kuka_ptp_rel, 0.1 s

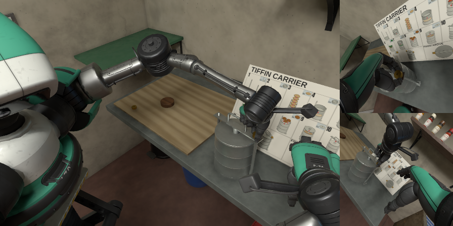R joints 84 7 -36 48 87 -75 -50, 651 37 278, 8 38 -92, 20 90 39, 96, tips 15 -12 123, 21 106 124, 4 106 125, -13 107 122, -28 104 102. L joints 117 23 -115 69 80 -104 123, 609 235 206, 0 4 -100, -9 -99 -4, 18, tips 15 -30 124, 24 -64 125, 6 -62 124, -9 -40 61, -21 -40 55. Torso joints 235. Base. Camera 483 -313 706, -19 78 -60, 98 16 -10

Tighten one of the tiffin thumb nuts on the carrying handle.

R: PTP_REL {A1 -0.01, A2 0.10, A3 0.03, A4 0.21, A5 0.01, A6 -0.04, A7 0.11}
L: PTP_REL {A1 2.12, A2 4.62, A3 -1.15, A4 6.87, A5 -2.89, A6 6.74, A7 -7.26}
L: GRIP(2.7)
